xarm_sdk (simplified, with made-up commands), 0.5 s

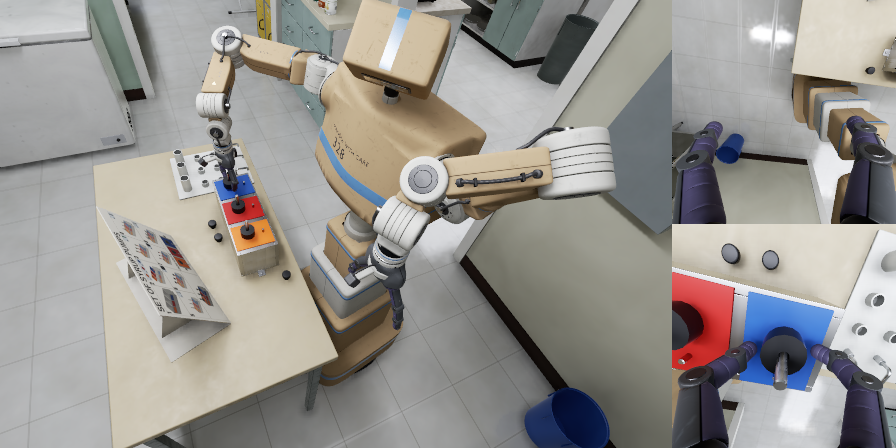R 319 -379 166, 0 0 -100, 1 -100 0, 56, tips 0 -37 146, 0 36 146. L 287 333 443, 0 0 -100, 0 -100 0, 126, tips 0 74 146, 0 -74 147. Base. Camera 601 535 1093, -42 -47 -78, -82 57 10
right.set_servo_cartesian([319.3, -378.7, 166.1, 179.8, 0.1, 0.7])
right.set_gripper_position(378)
right.move_thumb(0.0, -36.6, 146.0)
right.move_index(0.0, 36.0, 146.3)
left.set_servo_cartesian([286.6, 332.5, 442.7, 180.0, 0.1, 0.1])
left.set_gripper_position(850)
left.move_thumb(0.0, 74.5, 146.1)
left.move_index(0.0, -74.1, 146.6)
base.move(0.0, 0.0, 0.0)

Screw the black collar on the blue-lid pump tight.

right.set_servo_cartesian([319.3, -379.3, 166.5, 179.8, 0.2, 28.5])
right.set_gripper_position(258)
right.move_thumb(0.0, -27.8, 146.1)
right.move_index(0.0, 27.7, 146.4)
left.set_servo_cartesian([286.7, 332.5, 442.9, 180.0, 0.1, 0.1])
left.move_thumb(0.0, 74.5, 146.0)
